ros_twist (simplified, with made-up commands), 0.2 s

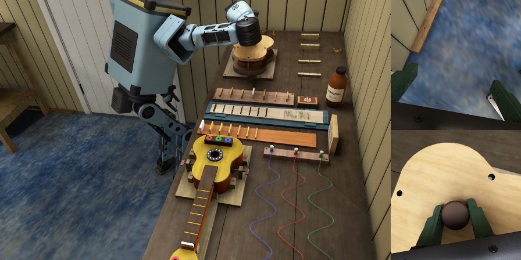R 454 -321 1013, 44 -19 -88, -38 -92 0, 35. L 260 272 361, 38 -36 -85, -70 -72 -1, 110. Base. Camera -680 -1447 1825, 40 63 -66, 79 -60 -10

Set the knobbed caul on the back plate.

right_twist: {linear: {x: 0.000, y: 0.000, z: -0.063}, angular: {x: 0.00, y: 0.00, z: 0.00}}
right_gripper: {position: 0.025}
left_twist: {linear: {x: 0.000, y: 0.000, z: 0.000}, angular: {x: 0.00, y: 0.00, z: 0.00}}
left_gripper: {position: 0.110}
cmd_vel: {linear: {x: 0.000, y: 0.000}, angular: {z: 0.00}}
